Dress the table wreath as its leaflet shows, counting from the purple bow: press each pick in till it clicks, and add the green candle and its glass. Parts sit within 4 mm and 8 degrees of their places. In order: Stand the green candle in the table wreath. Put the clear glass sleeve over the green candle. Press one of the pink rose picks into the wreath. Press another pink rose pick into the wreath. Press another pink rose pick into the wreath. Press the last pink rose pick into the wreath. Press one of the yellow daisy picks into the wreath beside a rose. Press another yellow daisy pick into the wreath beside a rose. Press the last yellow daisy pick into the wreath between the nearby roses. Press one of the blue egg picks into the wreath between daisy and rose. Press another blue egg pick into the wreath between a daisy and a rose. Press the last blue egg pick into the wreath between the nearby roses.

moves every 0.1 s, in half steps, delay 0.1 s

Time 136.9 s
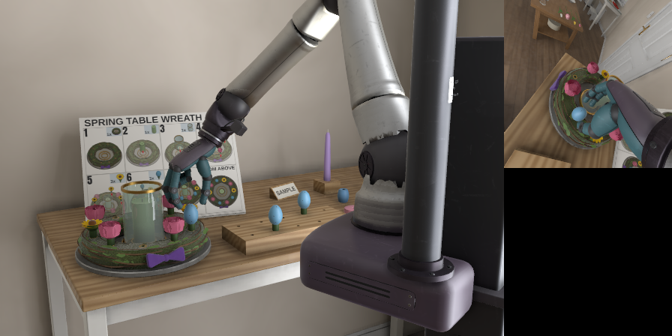C514 R464588540500600501408500462048t515515624i524578626m505578626r490542558l478541553e545480516

R611472520500526500500r500500504l501497504
R624488523498528501500t500501500m501500500r500500502l501498503
R627498524497530500500r500500502l501499504
R628502525499532498500r500500502l500500502
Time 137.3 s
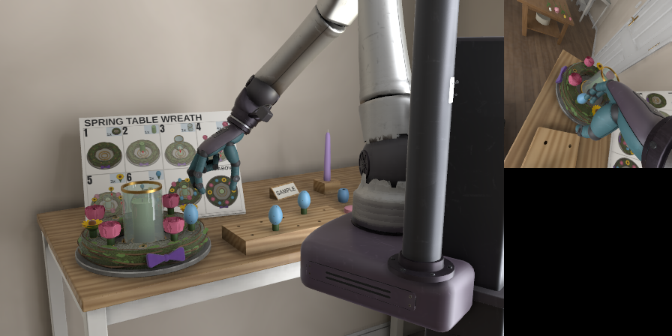C514 R481582543500600501403500476056t515511624i524582625m506582625r490541563l479538557e555474505

R627506524499532498500r500499501
R618514522500530500500r500499501l500501501
R606522519500526500500r500499501
R572532514
